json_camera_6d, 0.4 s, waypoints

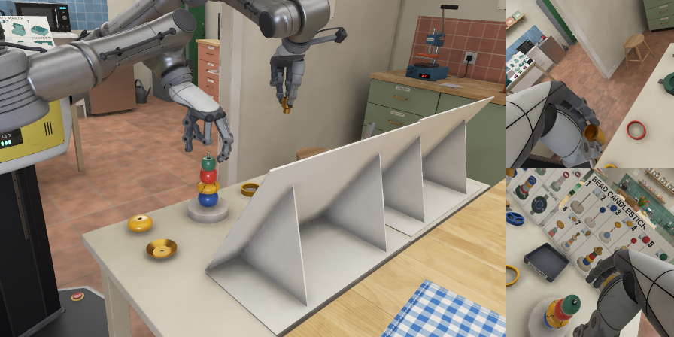R -102 -40 845, -6 92 40, 86 25 -45, 71, tips 11 7 134, 25 94 136, 7 94 135, -11 43 71. L 87 -174 965, -5 91 40, 27 40 -88, 20, tips 15 -29 134, 26 -65 136, 6 -65 135, -11 -47 60. Base. Camera 473, 5 -91 -40
{"right": {"position": [-0.102, -0.040, 0.845], "rotation": [0.507, -0.316, 0.802, 0.860, 0.249, -0.446], "gripper": 0.071, "thumb": [0.011, 0.007, 0.134], "index": [0.025, 0.094, 0.136], "middle": [0.007, 0.094, 0.135], "ring": [-0.011, 0.043, 0.071]}, "left": {"position": [0.087, -0.174, 0.965], "rotation": [0.962, -0.067, 0.265, 0.269, 0.400, -0.876], "gripper": 0.020, "thumb": [0.015, -0.029, 0.134], "index": [0.026, -0.065, 0.136], "middle": [0.006, -0.065, 0.135], "ring": [-0.011, -0.047, 0.060]}, "base": [0.000, 0.000, 0.000]}

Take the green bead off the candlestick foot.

{"right": {"position": [-0.097, -0.046, 0.855], "rotation": [0.507, -0.319, 0.801, 0.860, 0.245, -0.447], "gripper": 0.072, "thumb": [0.011, 0.006, 0.134], "index": [0.025, 0.095, 0.136], "middle": [0.007, 0.094, 0.135], "ring": [-0.011, 0.044, 0.071]}, "left": {"position": [0.086, -0.174, 0.963], "rotation": [0.962, -0.067, 0.265, 0.269, 0.400, -0.876], "gripper": 0.005, "thumb": [0.011, -0.043, 0.130], "index": [0.024, -0.057, 0.133], "middle": [0.006, -0.059, 0.133], "ring": [-0.011, -0.046, 0.061]}, "base": [0.000, 0.000, 0.000]}
